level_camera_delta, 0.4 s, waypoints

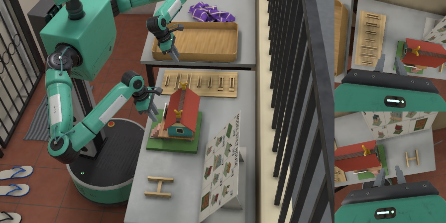R -159 1280 1154, 33 94 -6, -16 -1 -99, 30. L -61 1275 1520, 38 92 -6, -16 0 -99, 30. Base. Camera 1595, -6 74 67, 100 8 0

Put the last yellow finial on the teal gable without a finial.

R500500500 L500503500500500500500 B500500500
